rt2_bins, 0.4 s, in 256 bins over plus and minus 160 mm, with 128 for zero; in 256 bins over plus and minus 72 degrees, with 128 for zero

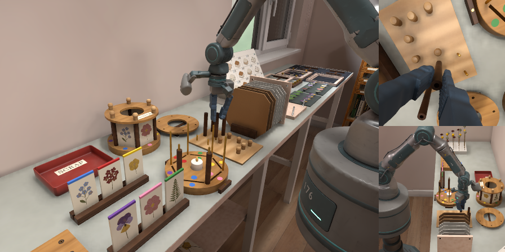R 368 -405 108, 0 0 -100, 99 10 0, 15. Base. Camera 530 488 496, -6 -90 -43, -100 6 2

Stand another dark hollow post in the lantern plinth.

0 146 149 178 128 128 128 255 128 128 128
